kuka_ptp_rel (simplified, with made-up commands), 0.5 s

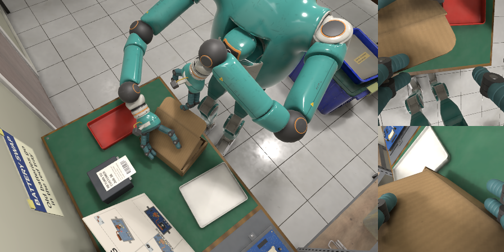R joints 57 35 -39 80 91 -54 91, 571 -4 97, 20 80 -56, 56 -57 -61, 100, tips 0 -59 146, 12 58 147, -12 58 146. L joints 84 28 -44 105 76 -99 155, 422 -56 233, 13 -31 -94, -37 -89 25, 70, tips 0 44 145, 12 -43 147, -12 -42 147. Torso joints 473. Base. Camera 782 206 911, -38 -22 -90, -61 79 6

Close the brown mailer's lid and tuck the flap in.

R: GRIP(99.5)
R: SET_middle({middle_x 0.0, middle_y 0.2, middle_z 1.0})
L: PTP_REL {A1 -4.61, A2 0.37, A3 -3.78, A4 7.79, A5 -6.61, A6 2.01, A7 3.92}
L: GRIP(70.1)
